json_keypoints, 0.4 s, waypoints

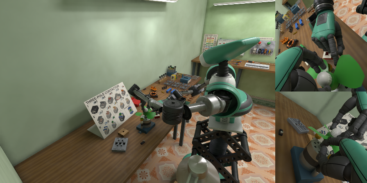R 429 117 900, 30 29 -91, 63 66 42, 0, tips 33 78 94, 29 110 121, 5 40 64, -10 37 58, -22 37 55. L 495 182 973, 0 -1 -100, 23 97 -1, 35, tips 15 -22 124, 24 -72 126, 6 -72 125, -10 -40 66, -21 -39 59. Base. Camera 112 1028 1578, 42 -79 -44, -89 -45 -4
{"right": {"points": [392.4, 82.1, 1008.5, 422.5, 110.5, 895.4, 435.0, 123.6, 903.8], "thumb": [33.2, 78.2, 94.3], "index": [28.7, 110.2, 121.0], "middle": [5.4, 40.0, 64.1], "ring": [-9.8, 37.4, 58.3], "little": [-22.1, 37.2, 54.6]}, "left": {"points": [494.4, 182.8, 1092.5, 501.2, 208.2, 972.3, 488.8, 154.9, 972.8], "thumb": [14.7, -22.0, 124.0], "index": [24.0, -71.8, 125.8], "middle": [6.3, -71.6, 125.1], "ring": [-10.1, -40.1, 65.8], "little": [-21.1, -38.8, 59.3]}, "base": [0.0, 0.0, 0.000]}

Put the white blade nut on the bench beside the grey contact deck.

{"right": {"points": [392.6, 81.8, 1008.2, 422.6, 110.3, 895.1, 435.2, 123.4, 903.5], "thumb": [33.1, 78.3, 94.1], "index": [28.8, 110.3, 120.9], "middle": [5.3, 40.0, 64.3], "ring": [-9.8, 37.2, 58.2], "little": [-22.0, 37.2, 54.5]}, "left": {"points": [494.7, 181.2, 1091.6, 520.3, 192.3, 971.7, 470.4, 168.9, 971.5], "thumb": [14.6, -22.0, 123.9], "middle": [6.3, -71.5, 125.1], "ring": [-10.1, -40.0, 65.8], "little": [-20.7, -38.8, 59.3]}, "base": [0.0, -0.1, 0.000]}
